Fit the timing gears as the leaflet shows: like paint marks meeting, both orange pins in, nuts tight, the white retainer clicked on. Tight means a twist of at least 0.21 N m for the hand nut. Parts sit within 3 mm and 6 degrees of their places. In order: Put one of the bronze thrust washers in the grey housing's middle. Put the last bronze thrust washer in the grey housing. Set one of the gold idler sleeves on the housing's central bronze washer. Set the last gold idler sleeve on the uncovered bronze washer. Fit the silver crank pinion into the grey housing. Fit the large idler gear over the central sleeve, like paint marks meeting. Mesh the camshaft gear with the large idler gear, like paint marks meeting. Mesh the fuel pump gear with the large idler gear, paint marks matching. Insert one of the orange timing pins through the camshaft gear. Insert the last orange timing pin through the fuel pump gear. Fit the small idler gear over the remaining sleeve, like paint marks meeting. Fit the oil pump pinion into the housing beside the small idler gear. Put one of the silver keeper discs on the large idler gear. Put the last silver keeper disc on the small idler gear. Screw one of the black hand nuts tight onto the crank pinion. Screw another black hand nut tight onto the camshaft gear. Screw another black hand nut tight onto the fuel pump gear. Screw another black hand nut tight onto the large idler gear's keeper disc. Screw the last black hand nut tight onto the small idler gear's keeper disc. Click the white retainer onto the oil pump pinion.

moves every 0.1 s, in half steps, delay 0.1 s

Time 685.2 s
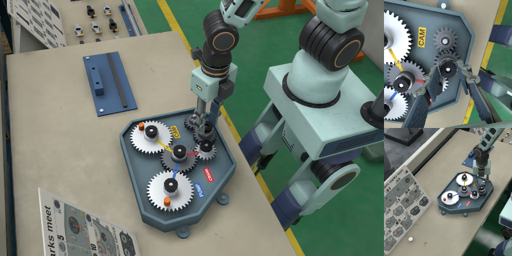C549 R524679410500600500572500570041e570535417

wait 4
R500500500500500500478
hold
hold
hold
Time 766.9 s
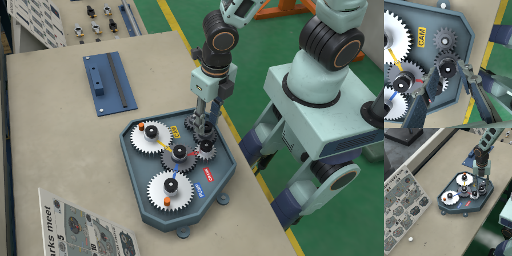C549 R524679410500600500572500570040e570535417

R500500500
hold
hold
hold
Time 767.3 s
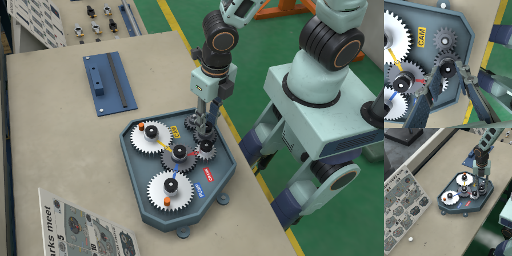C549 R524679410500600500572500570031e569535417

hold
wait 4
R500500500498500501514
R500500500498500501509
R500500500
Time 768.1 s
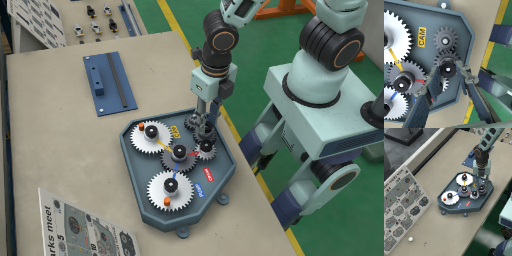C549 R524679410499600500572501570038e570535417

hold
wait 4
R500500500500500500478
hold
hold
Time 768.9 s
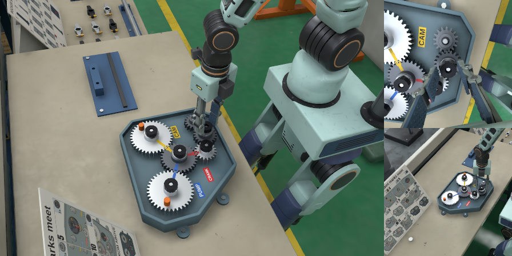C549 R524679410499600500572501570039e570535417

hold
hold
hold
hold
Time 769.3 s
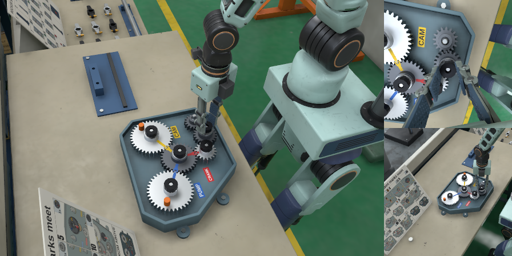C549 R524679410500600500572501570031e570535417

hold
hold
hold
hold
R499500498500500500515
R499500498500500500509
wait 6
